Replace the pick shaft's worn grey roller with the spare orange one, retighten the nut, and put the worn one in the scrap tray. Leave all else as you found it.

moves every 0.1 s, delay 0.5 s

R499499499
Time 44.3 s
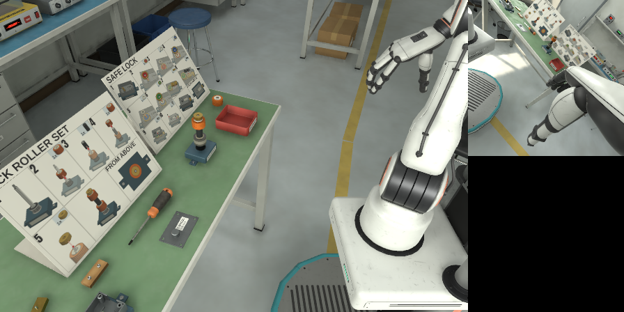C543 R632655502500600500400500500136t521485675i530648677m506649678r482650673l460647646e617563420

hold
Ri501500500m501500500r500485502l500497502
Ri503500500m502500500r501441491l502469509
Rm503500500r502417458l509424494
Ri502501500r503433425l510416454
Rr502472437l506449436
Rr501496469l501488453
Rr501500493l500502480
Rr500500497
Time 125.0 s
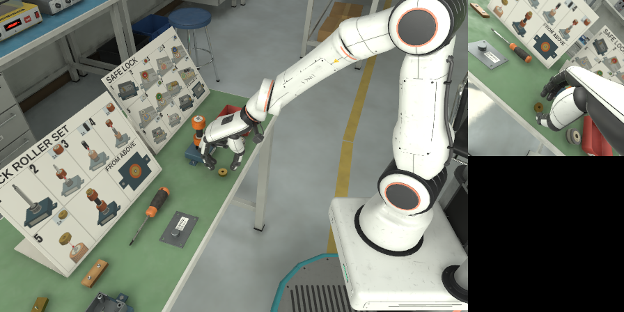C543 R490695453500600500402500521045t521534677i534600678m509600678r486557594l470555585e581559405

R501506500t500511500i500487500m500488500
R501502500t500510500i500494500m500489500
Rt500500499i500499499m500499499
Rt501505498i499498499m499498498r500500498l501500498
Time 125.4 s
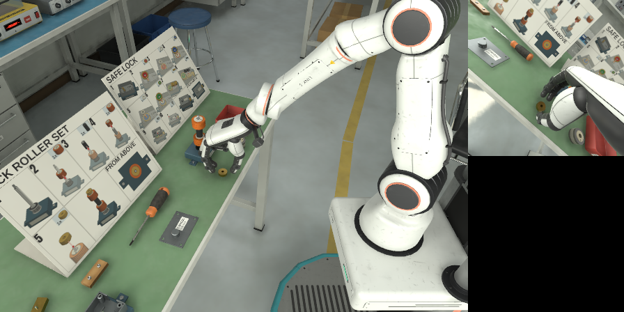C543 R490699453500600500402500521040t521536677i534597678m509598678r486557594l470555585e580560406

Rt501510496i499495498m499496497r500500496l501501496
Rt501513496i499494498m499494497r500500496
R500497500r500500496l501501496
R500488500i499494498m500494498r500500496l501501496
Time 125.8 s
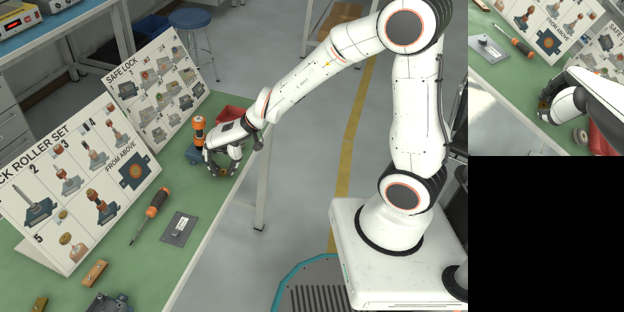C543 R490701453500600500402500521021t521544678i534586679m510587680r486557594l470555585e578561408

R499475501r500501496
R497463503r500501496l500501497
R495457507500499500500r500501496l500501497
R492454513
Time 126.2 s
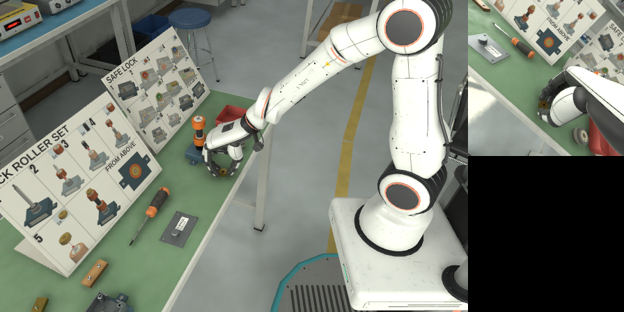C543 R491702453500600500402500521020t522546676i534585678m508588678r486557590l470556581e577561408

R489451518r500501496l500501497
R485452523499499499500
R482455527
R478461531500499500500r499502499l500501499
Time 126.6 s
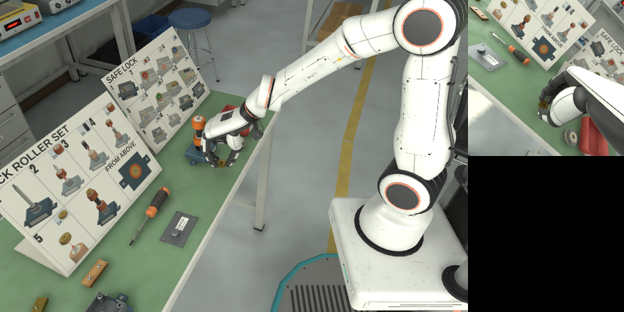C543 R489690454500600501402499521019t521546676i534585678m509588678r486558585l470558576e583559403

R476466532
R478478531500499500500
R481490527
R488502517
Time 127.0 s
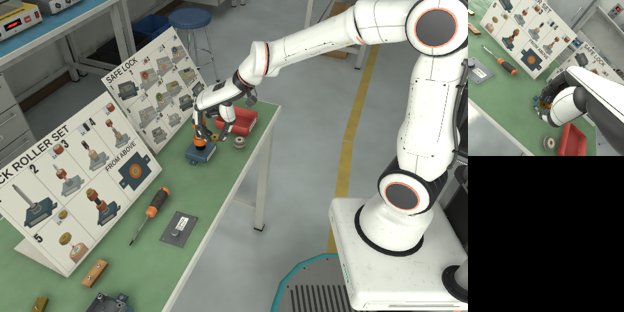C543 R485672461500600500402500519019t521546676i534585678m509588678r486558581l469559573e587558401

R494509508
R499507501
hold
hold
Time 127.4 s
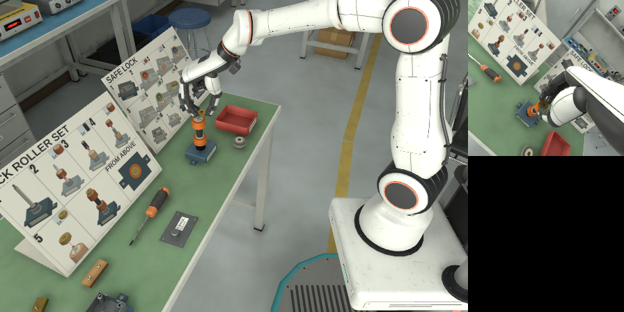C543 R474658476501600500402501518019t521546676i534585678m509588678r486560580l469560572e580560408

hold
R501501499
R501502499
R501503499
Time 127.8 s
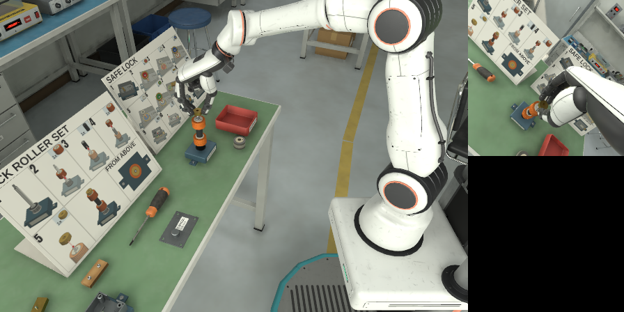C543 R471660479500600500402500518019t521546676i534585678m509588678r486560580l469560572e575562412

R501504499
R501506499
R501506499500502500500
R501503499500510500500
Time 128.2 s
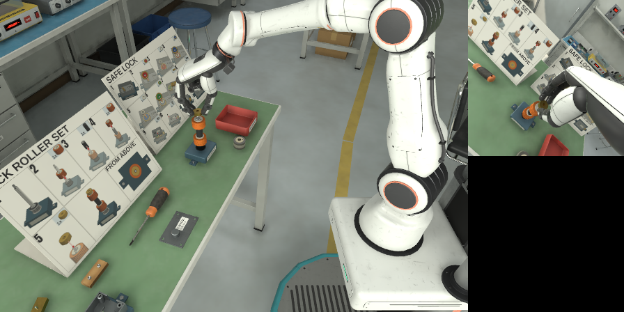C543 R471661479500600500402500518019t521546676i534585678m509588678r486560580l469560572e576562412

R501500499500519500500
R501500499501522500500
R501500499501520500500
R501500499501519500500
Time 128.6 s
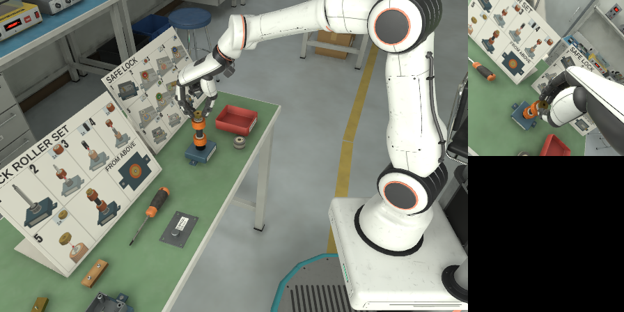C543 R471663479500600500402500518019t521546676i534585678m509588678r486560580l469560572e575562412

R501500499501520500500
R501500499500520499500
R501500500500519499500
R501500500501520499500t502510498i498493498m500493497r500501499
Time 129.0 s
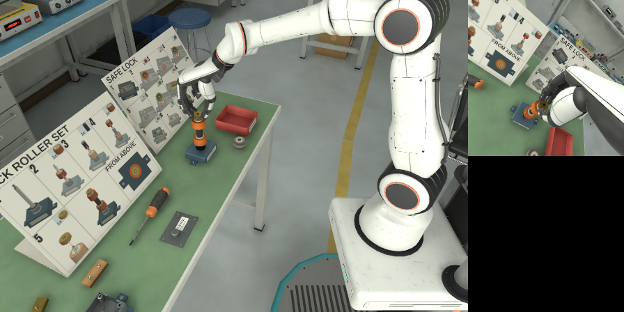C543 R471664479500600500408500540019t520546676i534585678m509588678r486560580l469560572e577561409

R501500500501519499500t502507498i498495499m500495498
R500500501501512499500t500502500i500498500m500499500r499500500
R499501502t499500500i501500500m500501500r500499500
R498501505t500500499i500502500m500502500
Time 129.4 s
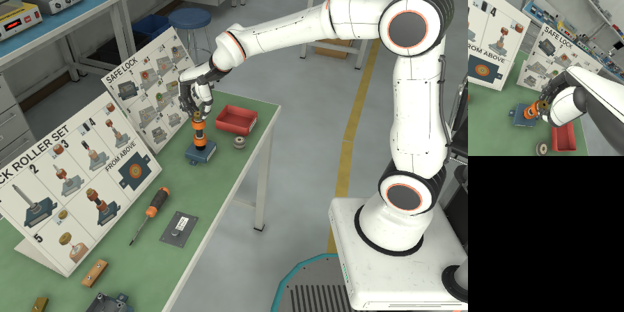C543 R471664479499600499426500568019t520546676i534585678m509588678r486560580l469560572e577560406

R496500508t500500499i500503500m500503500
R495499510t500501499i500504500m500503500
R493500510t500500499i500508500m500506500r500500502l500499502
R488500507t501497499i500513500m500511500r500499505
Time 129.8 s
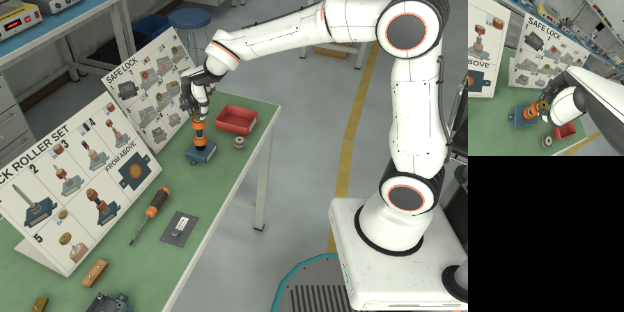C543 R471664479500600500443500582021t520544676i534585678m509587678r485560579l469560572e576561405

R484500506t502495499i499515500m500513500l500498505
R483500507r500498509l501497508
R486499510t503504499l501499505
R491499514t501508499r500499506l500501504
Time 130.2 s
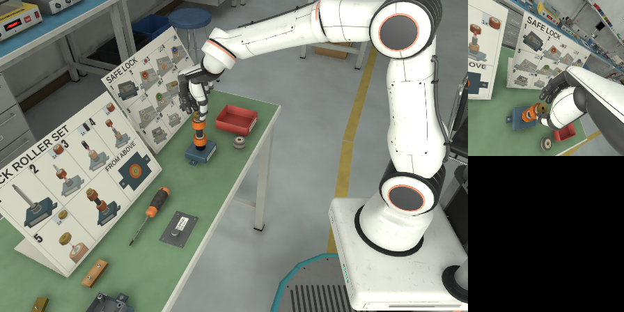C543 R469664481500600500443501582036t520533677i535589678m509591678r486560580l469560572e573562406

R496499517t499510499r500500503l501500502
R503499517t496511499r500500503
R509498515t493509499l501499501
R515499510t490505499l500499502
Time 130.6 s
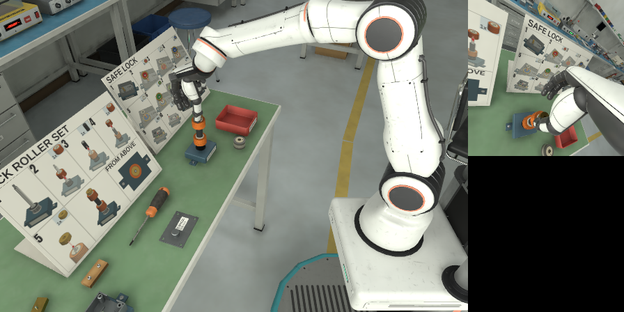C543 R463664484501600499443501582065t523518677i534605678m509604678r486557588l469556580e569564409

R518499504t490499500
R517500496t493496501
R515500491t495493501
R511500486t498491502
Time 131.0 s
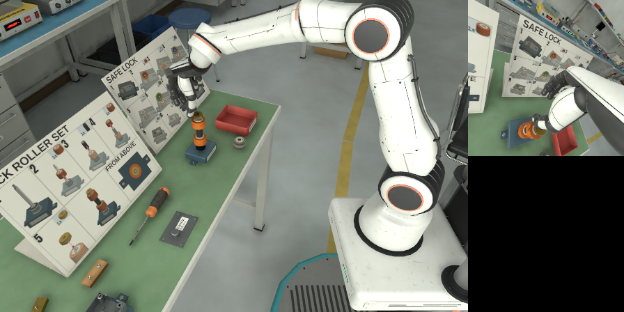C543 R461664490500600500444501583054t529529676i534605678m509605678r486557593l470557583e565566412

R506500484t501489502
R499500483500500500500t504490502
R493499485t506493501
R488499490t508497501
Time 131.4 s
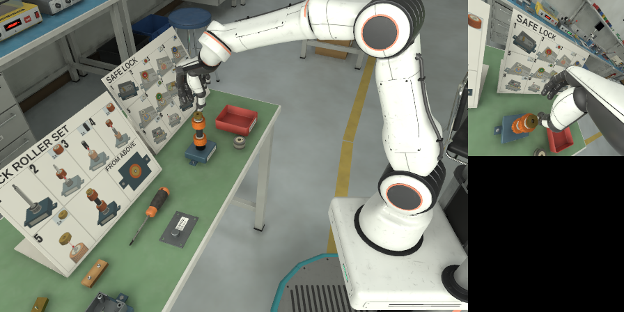C543 R467664491500600500443500582048t518536675i534605678m509605678r486557594l469556584e569564411

R485499496t508501500
R484500502t507504500
R486499508t505507499
R491499513t503509499
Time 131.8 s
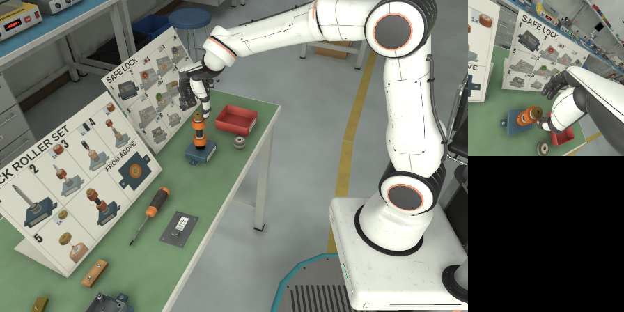C543 R469664485500600500443500582060t514524677i534605678m509605678r486557594l469556584e572562408

R497498516t500510499
R503498517t497509499
R509498514t494508499
R515499510t491503500
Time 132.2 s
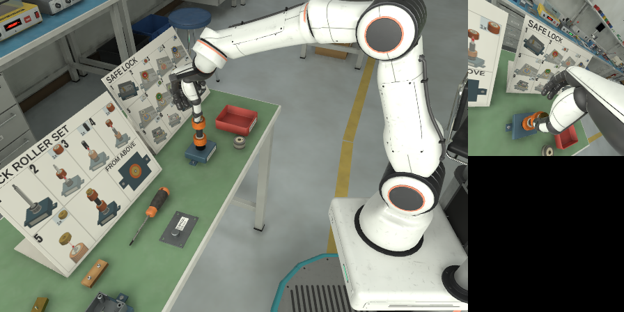C543 R462665484500600500443500582066t524518677i534605678m509605678r486557594l469556584e569564409

R518500504t490499500
R517500497t492495501
R515500491t494492501l501500500
R511500486t497490501
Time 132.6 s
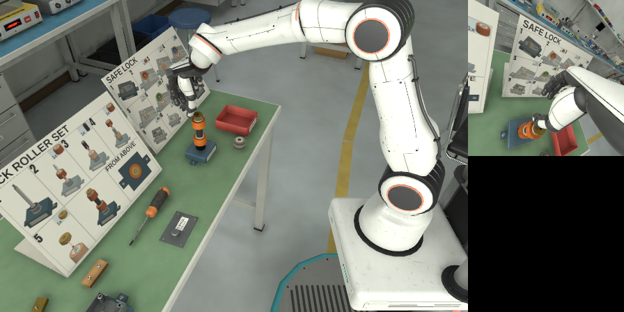C543 R461664490500600500443500582054t529530676i534605678m509605678r486557594l469556584e565566412

R506500483t501489502
R499500483t503490501
R492499485t506493501
R488499490t508497501
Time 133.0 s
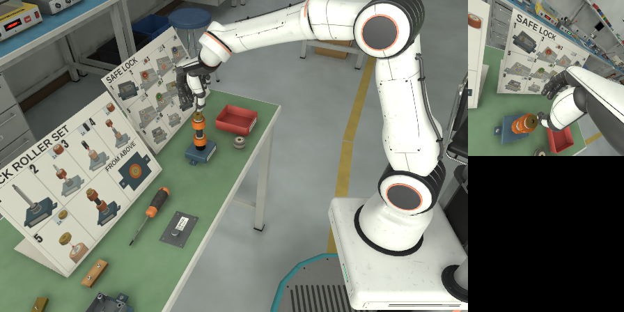C543 R466664492500600500443500582048t520536675i534605678m509605678r486557594l469556584e569564411

R485499496t508501501
R485499502t507504500
R486499508t505507500
R491499513t502510499
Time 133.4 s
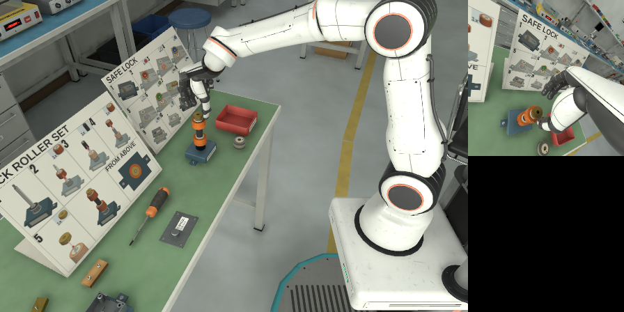C543 R469665485500600500443500582060t514523677i534605678m509605678r486557594l470556584e572562408

R497498516t499511499
R503498516t496510499
R509498515t493507499
R515499510t491503499
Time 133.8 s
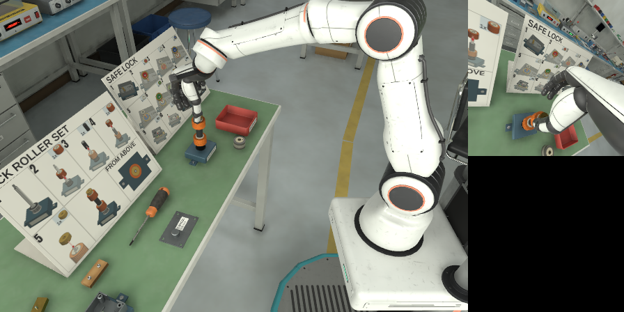C543 R463665484500600500443500582066t524518678i534605678m509605678r486557594l470556584e569564409

R518500504t491499500
R517500496t493495500
R515500491t495492501
R511500486t498490501
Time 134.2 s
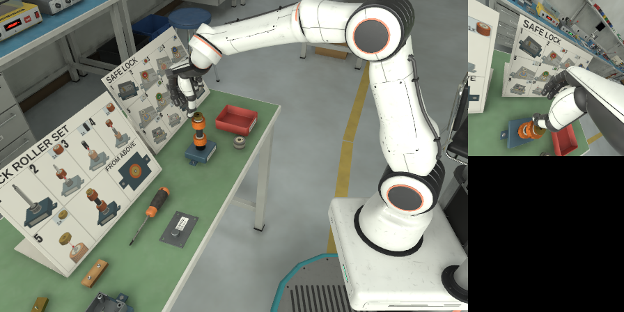C543 R461664490500600500443500582054t529530677i534605678m509605678r486557594l470556584e565566412

R506500483t501488502
R498500483t503489501
R494499485t506493501
R495499491t507497501
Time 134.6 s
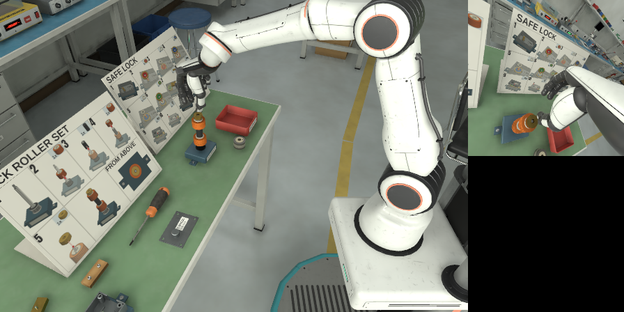C543 R466664492500600500443500582048t520536675i534605678m509605678r486557594l470556584e569564411

Rt507501501
Rt504503500
Rt503504500
R499499499t502505499
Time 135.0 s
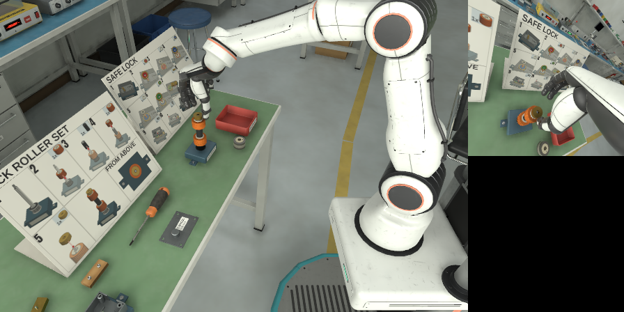C543 R469665485500600500443500582061t515523676i534605678m509605678r486557594l470556584e572562408

R493499498t501505499
R488499498t501506499
R485499501t501508500
R484499506t500509500
R485499513t499509499
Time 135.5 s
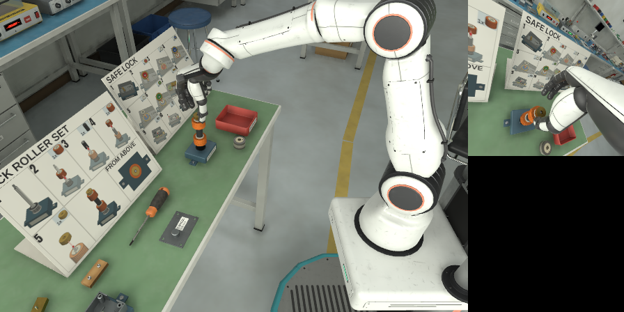C543 R468665484500600500443500582062t522521677i534605678m509605678r486557594l470556584e572562407

R489499519t498508499
R501499523t498503500
R512499521t499499500
R521498513t499497500
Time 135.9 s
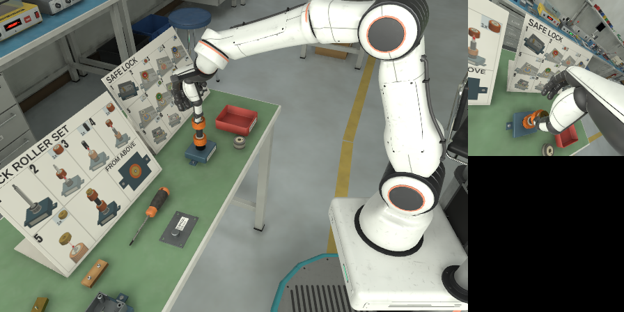C543 R463665483500600500443500582062t523522677i534605678m509605678r486557594l470556584e569564409

R524499504
R521498492
R516499483
R508499480
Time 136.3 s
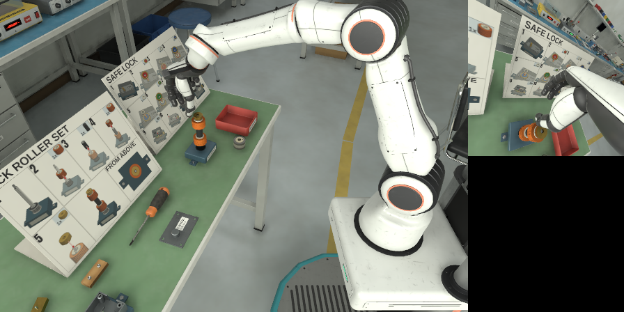C543 R459665490501600500443501582052t522531676i534605678m509605678r486557594l470556584e564567413

R502499481t501497501
R495499483t503496501
R490499485t506497501
R486500490
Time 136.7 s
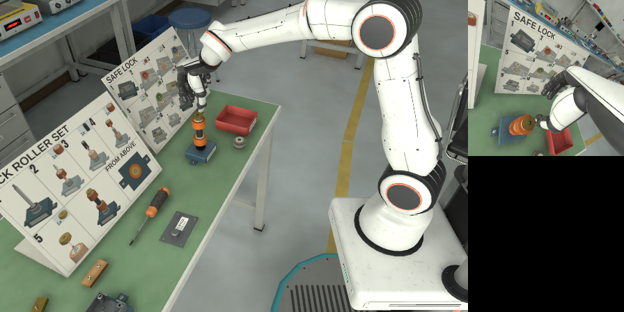C543 R467665494500600500443500582055t522528676i534605678m509605678r486557594l470556584e569564412

R484499495t508503500
R483499501t506506500
R483499507t504508500
R485499514t501509499
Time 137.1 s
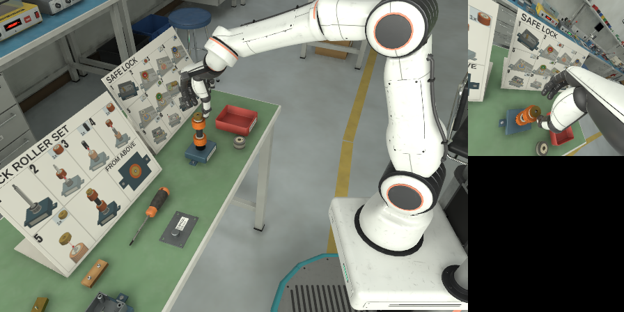C543 R470665487500600501443499582055t517528676i534605678m509605678r486557594l470556584e573562408

R490499518t499506499
R500499521t497502499
R511499520t497498500
R521498514t497497500
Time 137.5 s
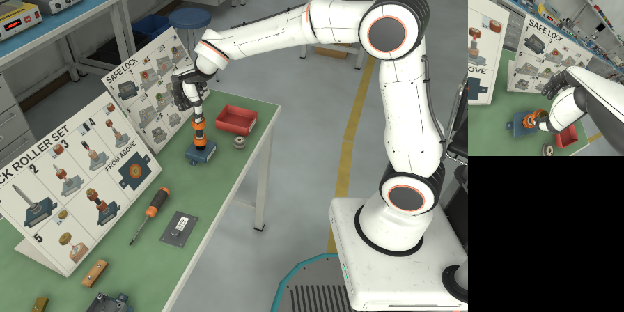C543 R464665483500600500443500582062t523521677i534605678m509605678r486557594l470556584e569564408

R525499505
R522498492
R515499483
R508499480
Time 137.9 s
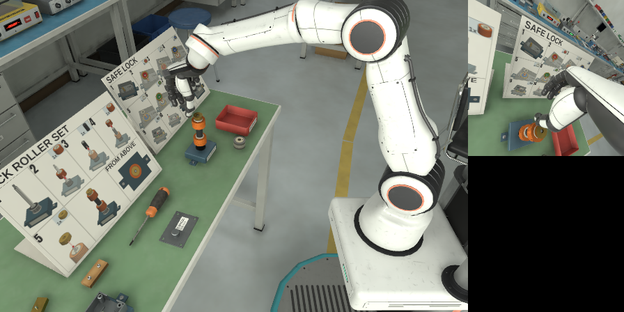C543 R459665490501600500443501582053t524531676i534605678m509605678r486557594l470556584e564567413

R502500481t501498501
R495499483t503497501
R490499486t505498501
R486499489t507500500
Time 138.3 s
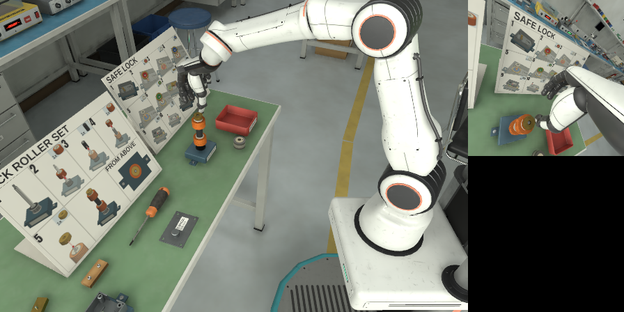C543 R468665493500600500443500582056t521528676i534605678m509605678r486557594l470556584e569564412

R484499494t508503500
R482499501t507506500
R483499507t504508500
R485499514t501509499
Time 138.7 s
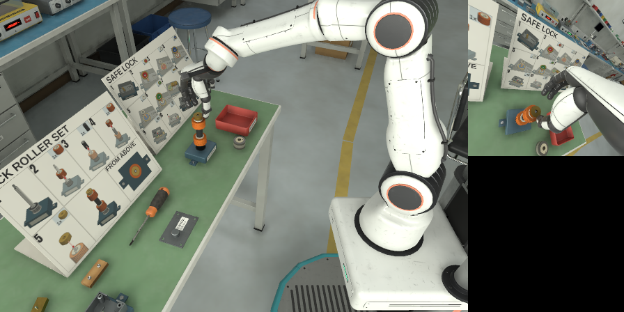C543 R470665486500600501443499582057t516527677i534605678m509605678r486557594l470556584e573562408

R489499519t499506499
R500499522t498502499
R511499520t497499500
R521499513t497497500
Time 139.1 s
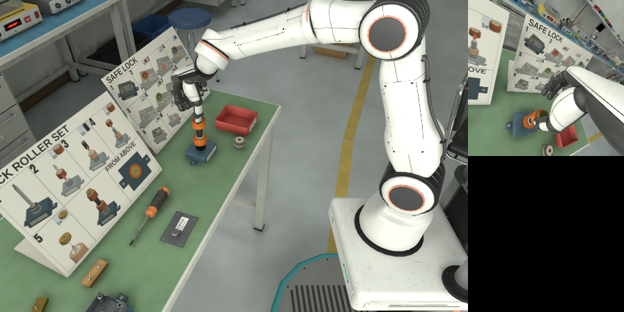C543 R463665483500600500443500582062t524521677i534605678m509605678r486557594l470556584e569564408

R525499504
R522498492
R515498483
R507499480
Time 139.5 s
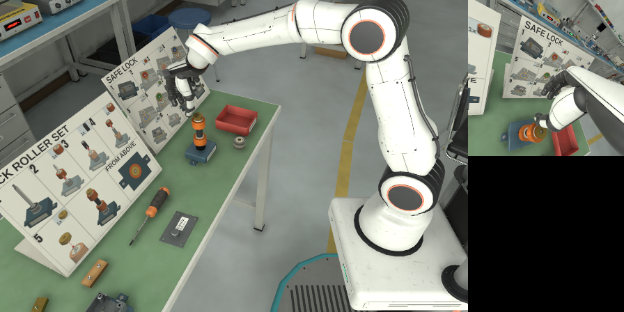C543 R459665491501600500443501582053t524531676i534605678m509605678r486557594l470556584e564567413

R502500481t501497501
R496500482
R493499483t506495501
R499497482t508499501
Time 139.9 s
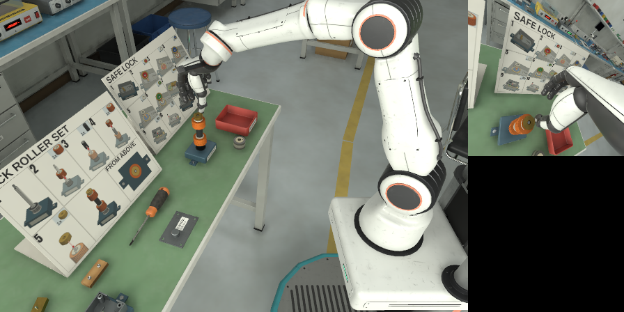C543 R468665493500600500443500582056t522528676i534605678m509605678r486557594l470556584e569564412

R507496481t507502500
R508497487t501502500
R503500496t498505500i500497500m500497500
Rt498510500i500491500m500491500
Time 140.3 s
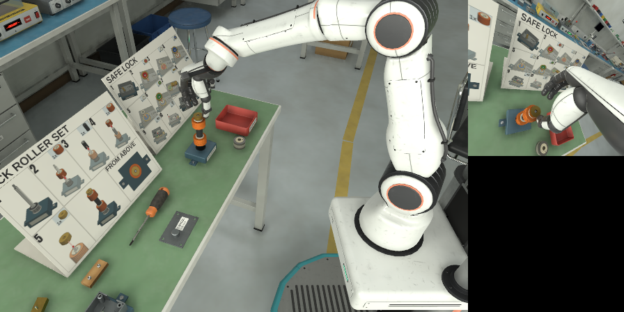C543 R470665486500600501443499582057t516527676i534605678m509605678r486557594l470556584e573562408

R500501500t499513500i500488500m500488500
R501500500t499512500i500488500m500488500
R501500500t499511500i500488500m500488500
Rt500511500i500488500m500488500
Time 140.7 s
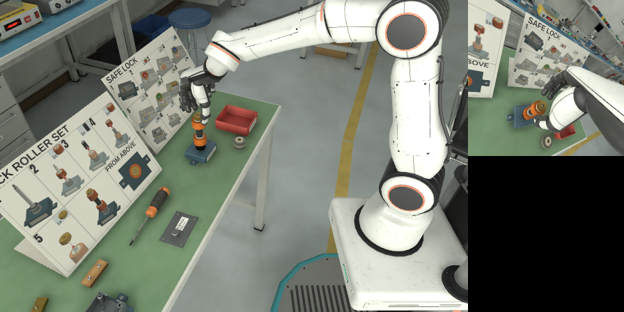C543 R471664479500600501443499582057t524526677i534605678m509605678r486557594l470556584e576561404

Rt500500499i500500499m500501500
Rt501512495i499497497m500498497r500500498l500500499
Rt503527490i497490495m499491494r500500496l500500496
R500499499500501500500t504538485i497483494m499484492r500500496l501500496
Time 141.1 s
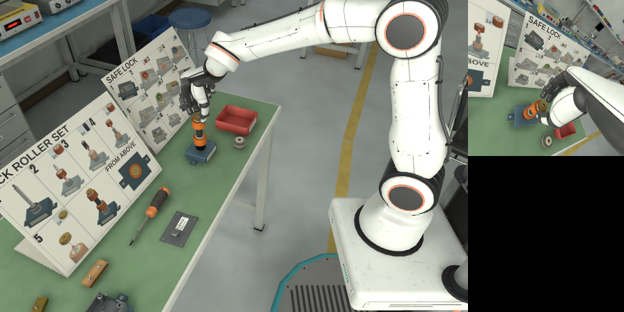C543 R471664479500600500443500582031t522540677i534593678m509592678r486557594l470556584e575561405

R500498500500507500500t505535486m499486493r500500496l501501496
R500498500500514500500t506535486i497482494m500485493r500500496l501501496
R500498500500516500500i497482494r500500496
R500498501501516500500r500501496l500501497
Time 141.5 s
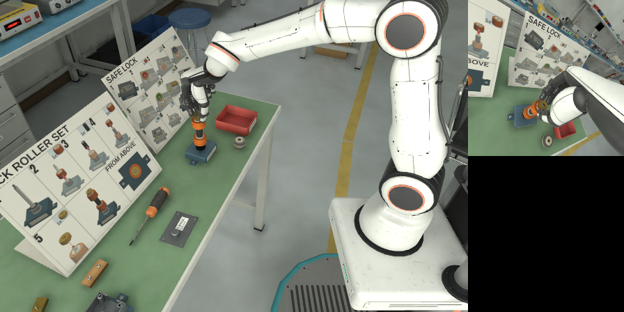C543 R471665479500600500443500582022t521543677i534587677m509587677r486557594l470556584e575561405

R500498501501517500500r499501496l500501497
R500497500500517500500
R500497500500517500500t509536486i497484494m498484493r500501497l500501497
R500498500501517500500
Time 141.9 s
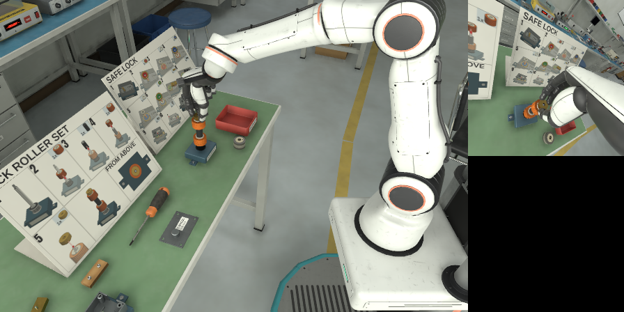C543 R471665479500600500452500588018t520546675i533587677m509585676r486557588l470557578e574561405

R501498501501516499500t511536486r500502498l500501498
R501497501500517499500
R501498501500517500500
R500498501500517500500t512536486r499502499
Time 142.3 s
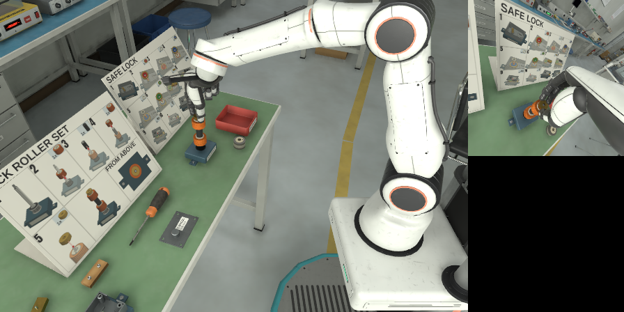C543 R471665479499600500474500597018t517546676i534585677m510586677r486557583l470558575e570562405

R500498501500517500500
R501498501500516500500t515536486i496484494
R501498501500517499500
R502498501500517499500
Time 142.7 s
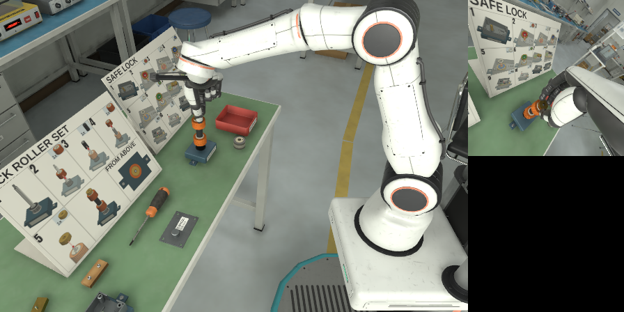C543 R471665479500600500495500600018t516546675i534585677m508585676r486559581l469559572e565565406

R502499501500517500500
R502499501500517500500
R502499501500517499500
R503499500500517499500
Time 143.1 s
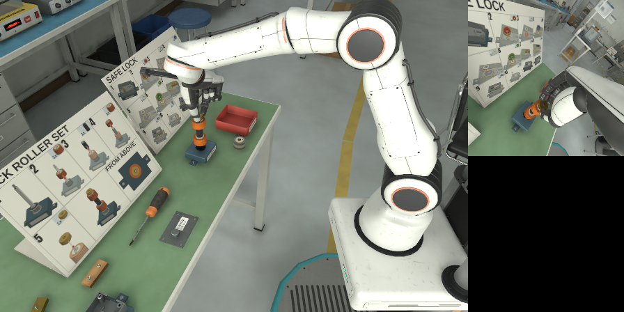C543 R471665479499600500522500597016t517547675i534584677m508585677r486561580l469559572e559568407

R503501500500513499500t513534486m500482491
R502505500500508499500t503523490i498490496m500486493
R502505500500506499500
R503505500500507499500t504525489
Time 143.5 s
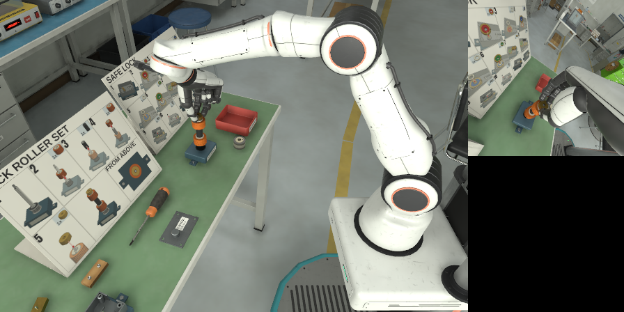C543 R470665479499600500542501591016t518547675i534584677m508586677r486561580l469559572e553572409

R503505500499507499500
R503505499499506500500
hold
hold
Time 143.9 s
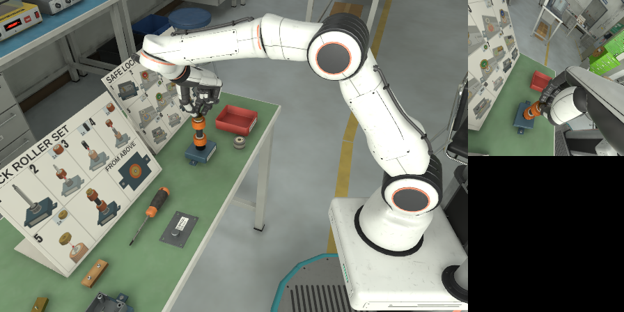C543 R470663479499600500560500580004t521556673i533580675m508585677r486561580l469559572e548576411

Rt506524490m500486493
R503504499t504511496i499500499m500494496r500499502l501499502
R503502499t503489502i501514502m500508500r500499506l501498505
R503500499t502476503i502522503m500516501r500498508l501497510
